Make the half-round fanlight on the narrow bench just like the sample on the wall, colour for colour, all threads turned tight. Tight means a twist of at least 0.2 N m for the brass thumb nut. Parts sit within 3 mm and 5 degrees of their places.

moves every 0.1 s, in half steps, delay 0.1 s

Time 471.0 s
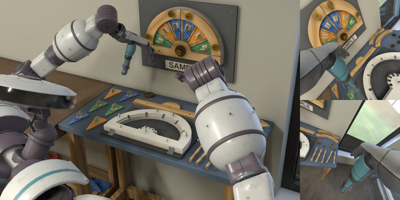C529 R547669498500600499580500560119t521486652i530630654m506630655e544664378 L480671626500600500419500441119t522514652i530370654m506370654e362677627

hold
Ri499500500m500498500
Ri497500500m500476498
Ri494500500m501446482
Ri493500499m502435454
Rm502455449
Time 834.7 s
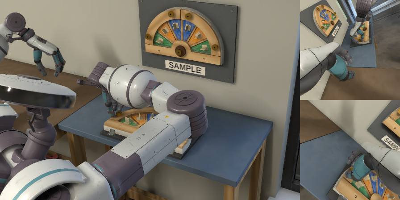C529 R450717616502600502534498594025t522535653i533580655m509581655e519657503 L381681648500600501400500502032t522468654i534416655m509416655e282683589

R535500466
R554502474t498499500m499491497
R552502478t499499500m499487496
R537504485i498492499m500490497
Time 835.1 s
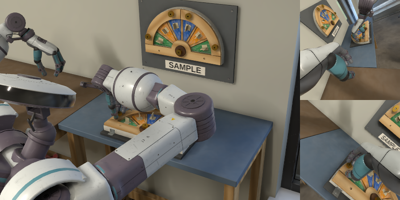C529 R456716611502600503534497594030t522536653i536590656m509583655e524657498 L382681648500600501400500502032t522468654i534416655m509416655e282682589

R515504489i498488498m500499500
Ri498488498m500502501
Ri499489497m500503501
Ri499489497
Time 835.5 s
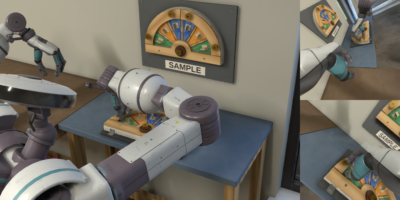C529 R460717609502600502535497594026t522535653i533584655m509580654e527657494 L382681647500600501400500502032t522468654i534416655m509416655e282682589

hold
Ri500491498
Ri500491498
hold
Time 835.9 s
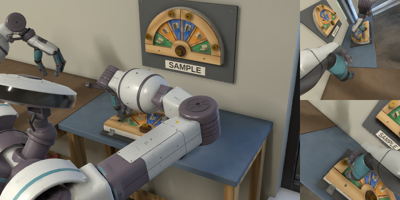C529 R461717609502600502535497594025t522535653i533581655m509580654e527657494 L382681648500600501400500502032t522468654i534416655m509416655e282682589

hold
hold
R500498522
R503498544e482500523
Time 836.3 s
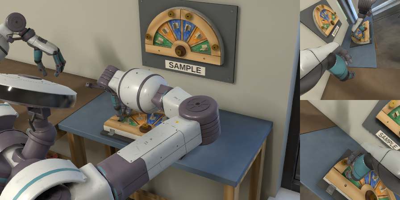C529 R461717609502600502535498594025t522535653i533580654m509580654e527657494 L382681648500600501400500502032t522468654i534416655m509416655e282682589

R487498545e476500530
R465500534i500502501e471500534
R452500521i501506501e472500532
R447500512i501507501e472496530
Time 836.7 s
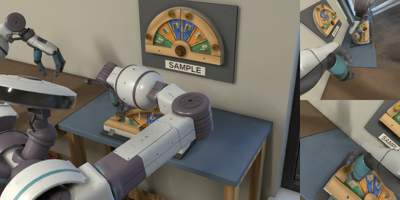C529 R457717617502600501534498594027t515530653i533575653m509581654e522657500 L382681647500600501400500502032t522468654i534416655m509416655e282683589

R455502489t508508500i500504501e487496513
R470502466t506509499i500502501e507496492
R507500458t501503500e524498474
R537500467t499500500e533498462
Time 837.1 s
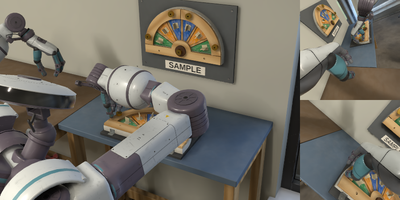C529 R449717614502600502534497594027t523537653i534581655m510587656e520657503 L381682648500600500400500502032t522468654i534416655m509416655e282683589

R554500474m499490498
R551502482t499499500m499487497
R543504509i498492498m499491497
R525504536i497488498m500499500
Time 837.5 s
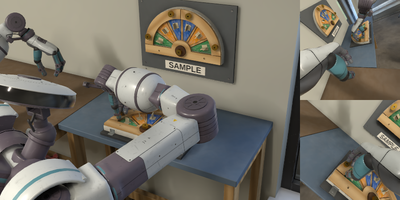C529 R459716610502600503534497594028t522536653i535589656m509579654e525657496 L382681648500600501400500502032t522468654i534416655m509416655e282683589

R495502542i498492498m500503501e478498526
R468500532i500499500
R450498520
R449498514i501502501
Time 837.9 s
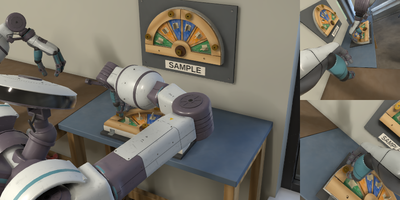C529 R458717617502600501534498594027t514532653i533579654m509581655e522657500 L382681648500600501400500502032t522468654i534416655m509416655e282683589

R472498500t511506500
R501498484t508507499i500499500m500498500
R520494475t502505499m500498499
R518490477t499507499i499497499m500497499e515492481
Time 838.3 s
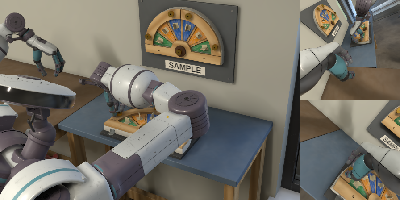C529 R453716617502600502534498594025t523535653i534580655m509580655e520657502 L381681648500600501400500502032t522468654i534416655m509416655e282683589

R511492489t499510498i499495499m500496499e509488487
Rt500510498i499495499m500496499e502496496
Rt500496501i500502501m500501501
R498502500i501503501
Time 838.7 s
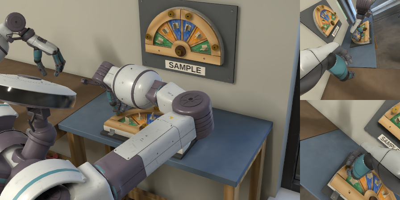C529 R455715614502600502534498594009t522545651i533574654m509575653e522656499 L382681647500600501400500502032t522468654i534416655m509416655e282682589

Rt499493502
hold
hold
hold
hold
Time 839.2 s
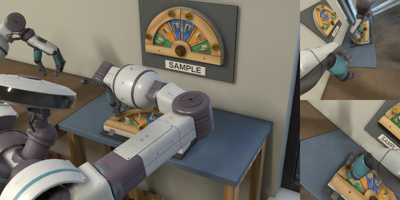C529 R455715614502600502534498594020t521537654i534578655m509578655e522656499 L382681647500600501400500502032t522468654i534416655m509416655e282683589

hold
R498500500t500503500
R496500502t501508498i499497499m500497499
R496500502t500503500i500499500m500499500
Rt500504500i500496500m500496500
Rm500501500
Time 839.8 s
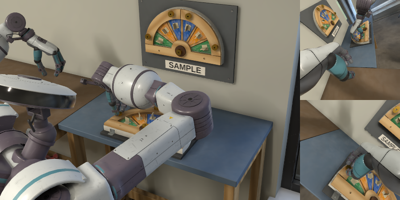C529 R455715614502600502534498594013t522543653i533576654m509577654e522656500 L382681647500600501400500502032t522468654i534416655m509416655e282683589

Rt500504500i500495500m500501500
Rt500504500i500495500
Rt500504500i500495500
Rt500505500i500495500
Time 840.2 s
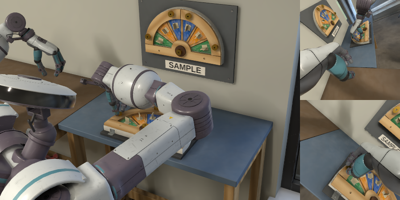C529 R455715614502600502534498594009t522545653i534571655m509577654e522656500 L382681647500600501400500502032t522468654i534416655m509416655e282683589

Rt500505500i500495500
Rt500505498i499497499m500498499
Rt501514494i498493496m500493497
Rt502522490i497488494m499488495
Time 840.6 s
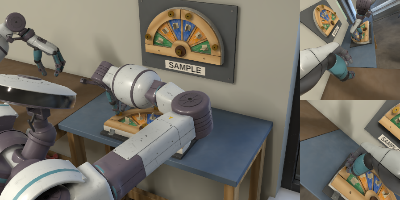C529 R455715614502600502534498594002t522550653i534568655m509577654e522656500 L382681647500600501400500502032t522468654i534416655m509416655e282683589

R500502498500502500500t503524489i497486494m499488495
R500502498500516500500
R500502500500532500500
R500504500500540500500t503523490i496487495e472488528
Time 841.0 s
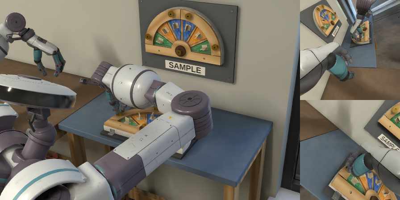C529 R455715614502600502538497592000t521552652i535568655m508576654e521656500 L382681647500600501400500502032t522468654i534416655m509416655e282683589

R500504500498542500500
R500504498498542500500
R502504498498542500500e466486530
R502504498498544500500
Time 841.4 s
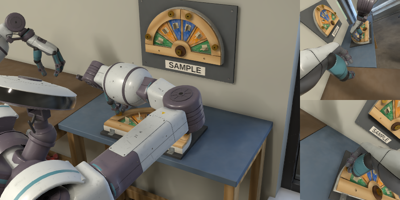C529 R454715615502600502562497578000t518552652i534567654m508577654e516654506 L382681648500600501400500502032t522468654i534416655m509416655e282683589

R502504498496544500500
R502504496496544500500
R502504496498540500500
R502504494498526500500
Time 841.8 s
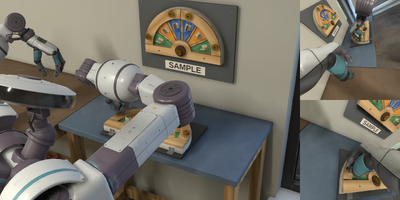C529 R454715615502600502583497556000t516552651i534567654m508577654e509653512 L382681648500600501400500502032t522468654i534416655m509416655e282683589

R502504494498512500500
hold
hold
hold
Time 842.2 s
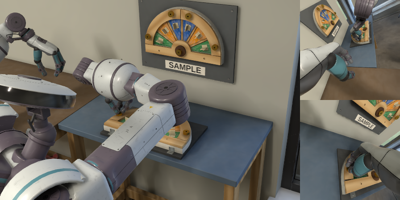C529 R454715615503600502588497547000t515553651i534566654m509578654e506653514 L382681648500600501400500502032t522468654i534416655m509416655e282683589

R504504494496518500500e485498511
R504504494496536500500
R502504494496544500500
R503504492498542502500
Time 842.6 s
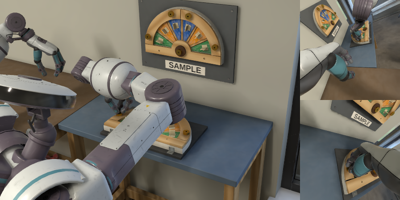C529 R454715615503600501594497533000t514553651i534565654m509578655e503653517 L382681648500600501400500502032t522468654i534416655m509416655e282683589

R505504492498528502500
hold
R503504490
hold
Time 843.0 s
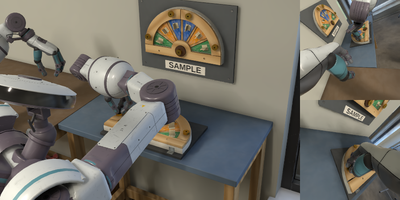C529 R454715616502600501598497519000t513553651i533565654m509578655e499655520 L382681648500600501400500502032t522468654i534416655m509416655e282683589

hold
R500498498500500500500
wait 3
R500500500500500500500
hold
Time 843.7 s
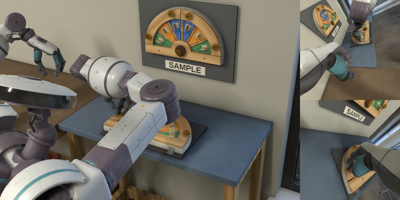C529 R454715616503600502598497520000t513553651i533565654m509578655e499655520 L382681648500600501400500502032t522468654i534416655m509416655e282683589

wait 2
Rt511521492
Rt511512496i499496498m500489496
Rt509497500i500505500m500494498
Rt508487503i501511501m500498500
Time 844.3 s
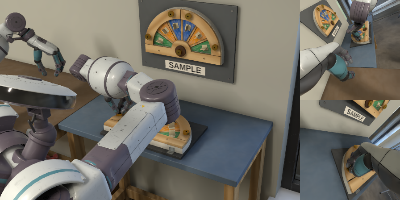C529 R454715616503600502598497520000t513553651i533565654m509578655e499655520 L382681647500600501400500502032t522468654i534416655m509416655e282683589

Rt506486502i501512501
R498500500i500507501
Rm500498499
Rt500500501
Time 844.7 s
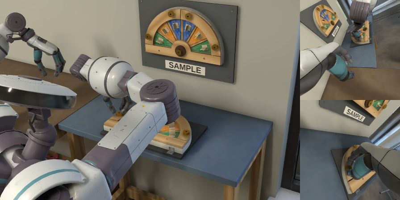C529 R454715616503600502598497520017t522540653i534576654m509578655e499655520 L382681647500600501400500502032t522468654i534416655m509416655e282683589

R502498498t500499500i500502500m501499499
R513488489496498500500t500495500i500505500m501503499
R532476476496488500500t500492500i500509500m500508499
R561476462498472500500t500490500i500510500m500511500
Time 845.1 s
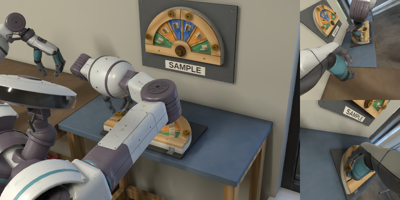C529 R455713614503600500598497521024t522536653i533580655m510580654e500655520 L382681648500600501400500502032t522468654i534416655m509416655e282683589

R590482450500458502500t500489500i500511500m500511500e605480407
R608490444500448502500t500489500i500511500m500511500e619488384
R615490440500442502500t500490500i500509500m500509500e622496365
R617492440500440502500e615510356
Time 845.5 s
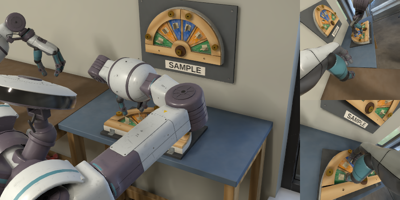C529 R474710604503600500586497550052t522522653i533594655m509594654e518651503 L382681647500600501400500502032t522468654i534416655m509416655e282683589

R617490440500440502500e603518351
R617492438500440502500e589526350
R617492438500442502500e575526351
R617492438500442502500e560530358
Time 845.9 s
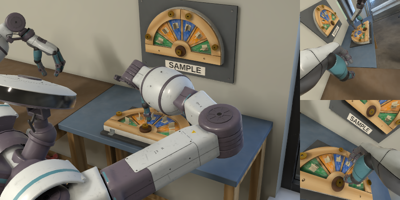C529 R497708592502600500558499582060t521518653i533598655m509598654e539654474 L382681647500600501400500502032t522468654i534416655m509416655e282683589

R617492440500440502500e548534367
R617490442500440502500e537534376
R618492442500442502500e528540392
R619492440500442502500e518540413
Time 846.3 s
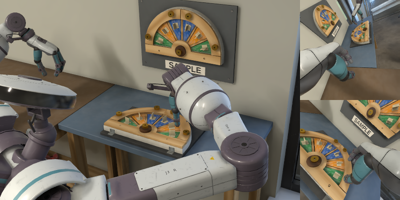C529 R520706580502600500519500598060t521518653i533598655m509598654e549659446 L382681647500600501400500502032t522468654i534416655m509416655e282683589

R618492442500442504500e513544433
R617488442500442504500e507538452
R612496444500442502500e504538472
R604492449500446502500
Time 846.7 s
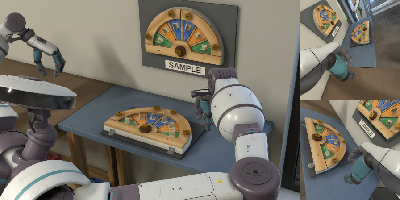C529 R544705568501600500478500598060t521518653i533598655m509598654e552668432 L382681647500600501400500502032t522468654i534416655m509416655e282683589

R592496455498454502500
R575500463498462502500
R556504474498472500500
R531516486498484500500
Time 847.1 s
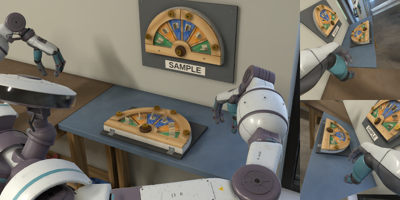C529 R561704559500600501449499586060t521518653i533598655m509598654e552673431 L382681647500600501400500502032t522468654i534416655m509416655e282682589

R512518495
R502514500498498500500
Re500494500
hold
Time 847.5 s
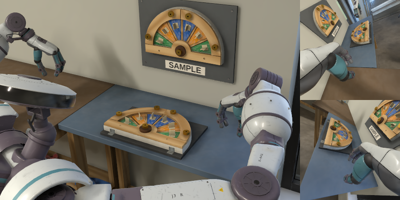C529 R564707558500600500445500584060t521518653i533598655m509598654e552675432 L382681647500600501400500502032t522468654i534416655m509416655e282682589

hold
hold
hold
hold
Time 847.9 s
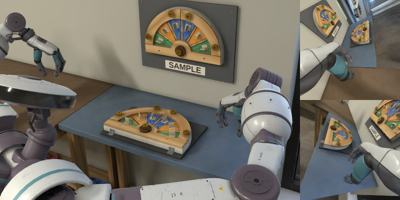C529 R564707558500600500445500584060t521518653i533598655m509598654e552674432 L382681647500600501400500502032t522468654i534416655m509416655e282683589

R500500500
hold
hold
hold
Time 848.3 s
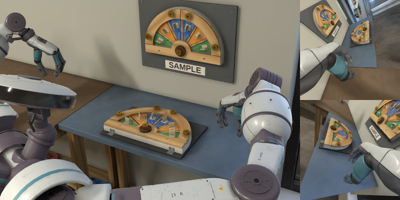C529 R564707558500600499445500584060t521518653i533598655m509598654e552674432 L382681647500600501400500502032t522468654i534416655m509416655e282683589

hold
hold
hold
hold
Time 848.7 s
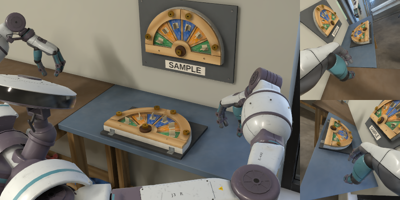C529 R564707558500600499445500584060t521518653i533598655m509598654e552674432 L382681647500600501400500502032t522468654i534416655m509416655e282683589

done
